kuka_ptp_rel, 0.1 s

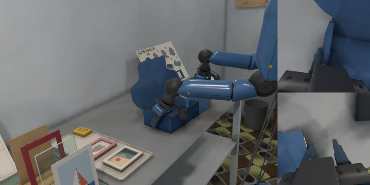R joints -22 4 96 -12 -94 28, 466 -113 42, 16 -16 -97, -15 -98 14, 48. L joints 17 -1 93 14 -65 -28, 524 300 24, 50 -7 -86, -15 -99 0, 13. Torso joints 759. Base. Camera -24 1159 535, 56 -76 -33, -82 -57 -8

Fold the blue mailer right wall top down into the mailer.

R: PTP_REL {A1 -0.06, A2 0.09, A3 -0.20, A4 0.00, A5 0.10, A6 0.08}
L: GRIP(10.8)
